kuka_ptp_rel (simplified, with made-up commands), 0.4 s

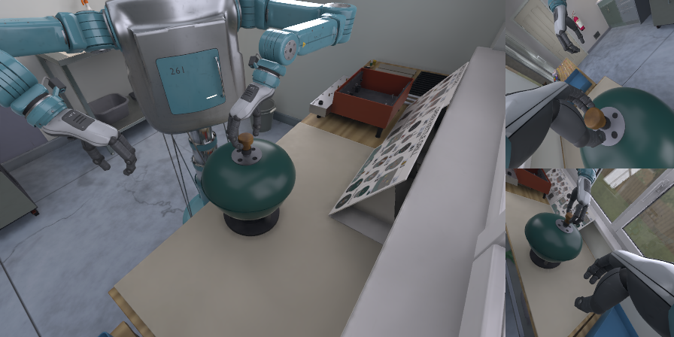R joints 117 60 -113 102 116 -51 -26, 480 -240 1142, -1 0 -100, 52 85 0, 39, tips 15 20 125, 24 73 125, 6 74 125. L joints 90 39 -86 107 87 -56 1, 454 64 1103, 0 1 -100, -40 92 1, 47, tips 15 -16 124, 24 -78 125, 6 -78 125. Torso joints 399. Base. Camera 962 -100 1492, -69 24 -68, 37 93 -5

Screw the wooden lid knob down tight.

R: PTP_REL {A1 0.12, A2 0.04, A3 0.03, A4 0.07, A5 0.00, A6 -0.08, A7 0.07}
R: GRIP(38.5)
L: PTP_REL {A1 0.10, A2 -5.19, A3 -0.25, A4 10.17, A5 -27.67, A6 -20.45, A7 57.85}
